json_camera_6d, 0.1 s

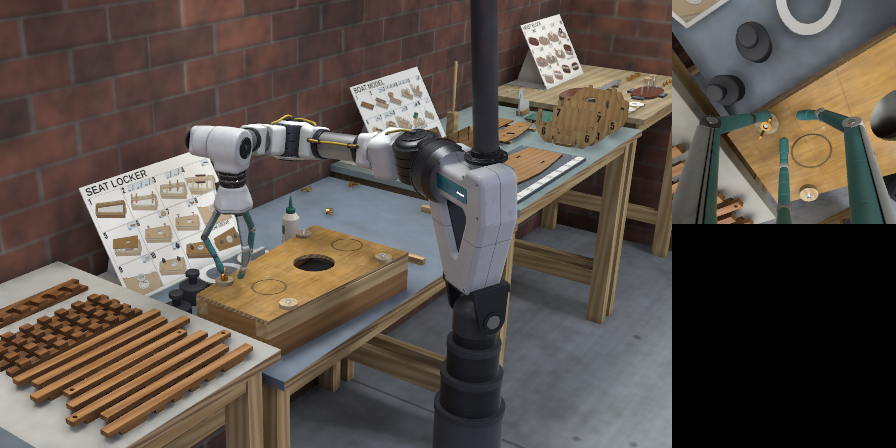R -228 102 1996, -1 93 37, 100 3 -4, 46, tips 0 -29 199, 25 14 199, -26 15 199. Base. Camera 971, 1 -93 -37
{"arm": {"position": [-0.228, 0.102, 1.996], "rotation": [0.045, -0.373, 0.927, 0.999, 0.028, -0.038], "gripper": 0.046, "thumb": [0.000, -0.029, 0.199], "index": [0.025, 0.014, 0.199], "middle": [-0.026, 0.015, 0.199]}, "base": [0.000, 0.000, 0.000]}

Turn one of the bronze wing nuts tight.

{"arm": {"position": [-0.225, 0.102, 1.995], "rotation": [0.071, -0.372, 0.926, 0.997, 0.036, -0.062], "gripper": 0.031, "thumb": [0.000, -0.023, 0.198], "index": [0.024, 0.013, 0.199], "middle": [-0.025, 0.015, 0.199]}, "base": [0.000, 0.000, 0.000]}
